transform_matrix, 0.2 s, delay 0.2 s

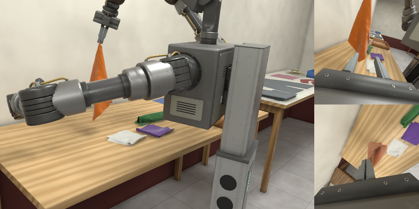R 563 -18 1238, 28 10 -96, -81 -51 -29, 2. L 536 208 1006, -12 -99 -7, -99 12 0, 46. Base. Camera -280 1061 1346, 42 -86 -28, -89 -46 7
right matrix: 0.515 -0.812 0.277 0.563 -0.855 -0.508 0.102 -0.018 0.058 -0.289 -0.956 1.238; gripper: 0.002
left matrix: -0.006 -0.993 -0.120 0.536 -0.071 0.120 -0.990 0.208 0.997 0.002 -0.071 1.006; gripper: 0.046
base: 0.000 0.000 0.000

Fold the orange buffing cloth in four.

right matrix: 0.595 -0.699 0.396 0.570 -0.761 -0.649 -0.001 -0.023 0.258 -0.300 -0.918 1.239; gripper: 0.005
left matrix: -0.006 -0.993 -0.120 0.536 -0.071 0.120 -0.990 0.208 0.997 0.002 -0.072 1.006
